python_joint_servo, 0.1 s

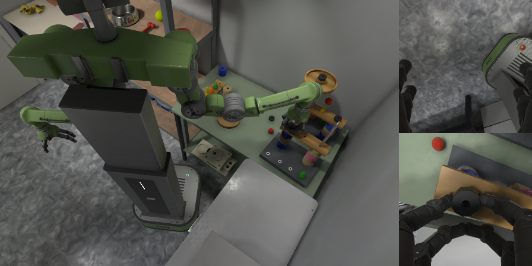R joints 82 11 54 48 121 147 143, 149 -688 966, 0 0 -100, -25 -97 0, 27, tips 18 -21 146, 18 23 146, -18 5 138, -18 -5 138. L joints 102 -30 53 81 132 131 150, 12 507 842, 0 0 -100, 51 -86 0, 126, tips 18 74 147, 18 -74 147, -18 -74 147, -18 74 147. Torso joints 755. Base. Camera -546 -357 1942, 53 9 -84, 12 -99 -3
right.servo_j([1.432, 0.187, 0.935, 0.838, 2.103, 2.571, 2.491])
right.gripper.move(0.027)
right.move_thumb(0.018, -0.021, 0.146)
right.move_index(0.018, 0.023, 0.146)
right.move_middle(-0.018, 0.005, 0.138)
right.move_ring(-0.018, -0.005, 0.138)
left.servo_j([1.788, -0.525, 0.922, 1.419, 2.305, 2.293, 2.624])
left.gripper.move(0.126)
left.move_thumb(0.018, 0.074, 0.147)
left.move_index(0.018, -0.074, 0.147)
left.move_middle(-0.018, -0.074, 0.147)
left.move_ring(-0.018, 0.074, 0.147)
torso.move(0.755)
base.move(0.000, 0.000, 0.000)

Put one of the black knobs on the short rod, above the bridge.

right.servo_j([1.437, 0.186, 0.929, 0.845, 2.104, 2.569, 2.505])
right.gripper.move(0.026)
right.move_thumb(0.018, -0.022, 0.146)
right.move_middle(-0.018, 0.012, 0.140)
right.move_ring(-0.018, -0.012, 0.140)
left.servo_j([1.789, -0.525, 0.922, 1.420, 2.305, 2.293, 2.624])
